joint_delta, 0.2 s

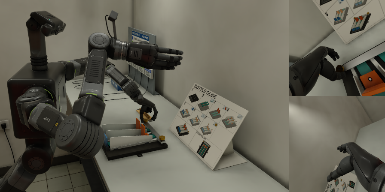R joints 96 58 -44 126 -134 91 -36, 470 -245 546, 83 54 -11, 54 -84 -8, 96, tips 15 -12 123, 21 106 124, 4 106 125, -13 107 122, -28 104 102. L joints 90 55 -105 113 44 -70 88, 492 255 59, 0 0 -100, -96 -29 0, 53, tips 21 -9 125, 24 -77 126, 7 -77 125, -10 -41 66, -21 -39 59. Torso joints 315. Base. Camera 275 -1138 721, 13 93 -35, 99 -13 2

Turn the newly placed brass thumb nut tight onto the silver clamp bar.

L498507503497501489511499t491498500i500500500r500500499l500500500 B500500500
